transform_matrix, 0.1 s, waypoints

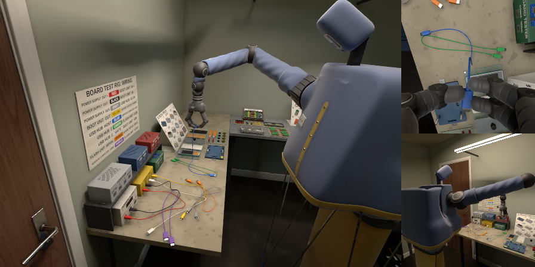R 612 -489 257, 0 0 -100, 94 -34 0, 5, tips 0 -16 160, 15 9 161, -15 14 161. Base. Camera 531 771 739, 4 -92 -38, -100 -6 5
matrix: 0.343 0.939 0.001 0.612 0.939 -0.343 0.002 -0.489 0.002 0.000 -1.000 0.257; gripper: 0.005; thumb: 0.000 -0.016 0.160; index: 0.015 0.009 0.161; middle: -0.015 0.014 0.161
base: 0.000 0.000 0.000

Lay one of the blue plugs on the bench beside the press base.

matrix: 0.328 0.945 0.000 0.564 0.945 -0.328 0.006 -0.503 0.006 -0.002 -1.000 0.199; gripper: 0.000; thumb: 0.000 0.002 0.147; index: 0.015 -0.006 0.152; middle: -0.015 -0.002 0.152
